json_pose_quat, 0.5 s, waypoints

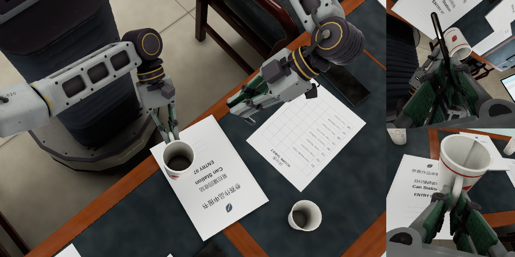R 567 36 152, 72 -27 -64, -35 -94 0, 10. L 665 164 313, -26 -65 -71, 87 -48 13, 11. Camera 846 -139 1078, -26 23 -94, 65 76 1
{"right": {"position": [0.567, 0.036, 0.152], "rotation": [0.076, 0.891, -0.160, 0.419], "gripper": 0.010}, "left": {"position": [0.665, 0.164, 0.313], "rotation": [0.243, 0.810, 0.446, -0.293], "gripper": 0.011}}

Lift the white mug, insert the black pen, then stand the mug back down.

{"right": {"position": [0.554, 0.059, 0.153], "rotation": [0.071, 0.891, -0.157, 0.420], "gripper": 0.000}, "left": {"position": [0.626, 0.052, 0.319], "rotation": [0.309, 0.694, 0.509, -0.404], "gripper": 0.000}}
